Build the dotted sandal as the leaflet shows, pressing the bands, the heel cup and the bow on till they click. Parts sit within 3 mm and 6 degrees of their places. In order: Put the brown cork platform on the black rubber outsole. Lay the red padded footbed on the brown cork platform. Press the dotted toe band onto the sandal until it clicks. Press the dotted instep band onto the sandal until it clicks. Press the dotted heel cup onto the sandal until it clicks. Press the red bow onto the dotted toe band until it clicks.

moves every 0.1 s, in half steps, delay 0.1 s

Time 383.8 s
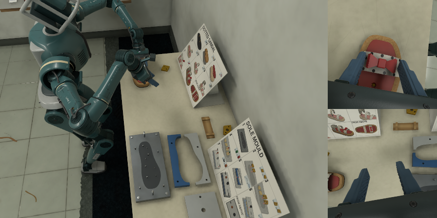C553 R496729465555581520535499406048e429712394 L473793543511582443402500482062e424729632

L500498500
L500480500
L498454501
L498432514
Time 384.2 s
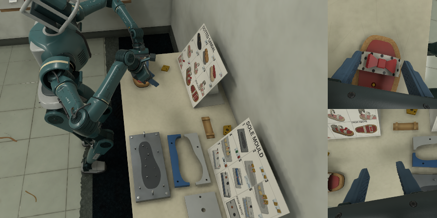C553 R496729465555581520535499406048e429712394 L473791543510582443402500482072e424729632

L496418529
L493418549
L488428567
L489444564
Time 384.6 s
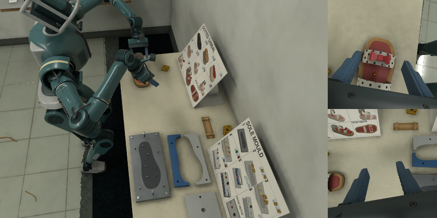C553 R496729465555581520535500406048e429712394 L472774549511582443402500482072e418722637

L493462549
L497480527
hold
hold
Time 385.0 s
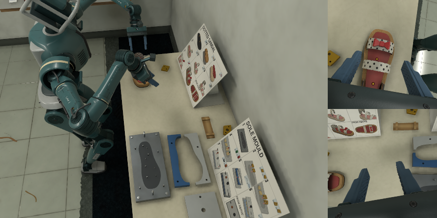C553 R496729465555581520535500406048e429712394 L470765560511582443402500482072e410720642

L500500500
Le498494501
hold
hold
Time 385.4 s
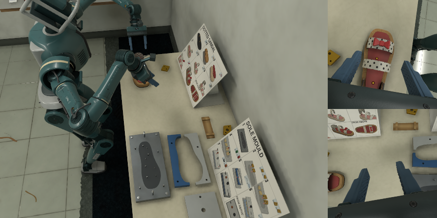C553 R496729465555581520535499406048e429712394 L470765560510582443402500482072e410720642

hold
hold
hold
hold
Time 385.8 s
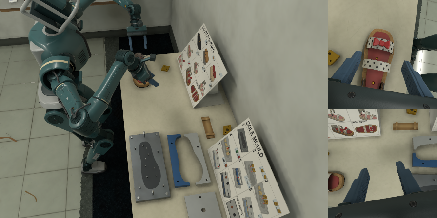C553 R496729465555581520535499406048e429712394 L470765560510582443402500482072e410719642

hold
hold
hold
hold
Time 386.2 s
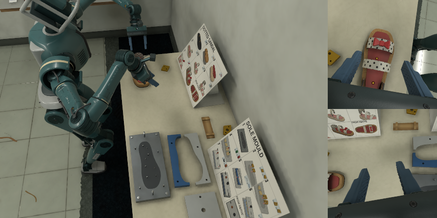C553 R496729465555581520535499406048e429712394 L470765560510582443402500482072e410719642

done
